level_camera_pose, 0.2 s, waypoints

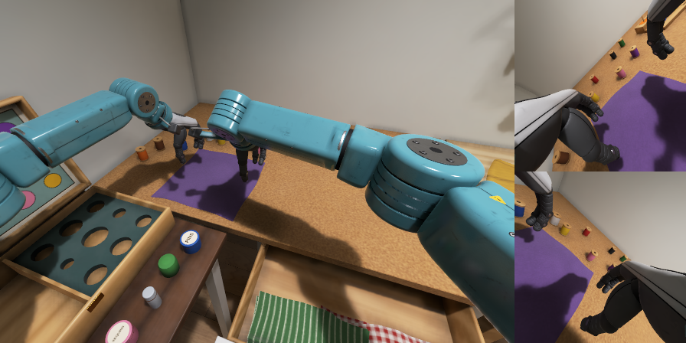R -15 373 456, 0 100 0, 40 0 92, 60, tips 15 9 125, 21 84 125, 4 84 126. L -188 374 530, 0 100 0, -39 1 -92, 60, tips 15 -9 124, 21 -85 125, 4 -84 125. Base. Head 0 40. Camera 1260, 0 64 76, 100 0 0
R496593364500600500540500592060t500500500i500500500m500500500 L453593382500600500461501408060t500500500i500500500m500500500 B500500500 E500500

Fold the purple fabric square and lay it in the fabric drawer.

L453593382500600500461500408061t500499500 B508500527
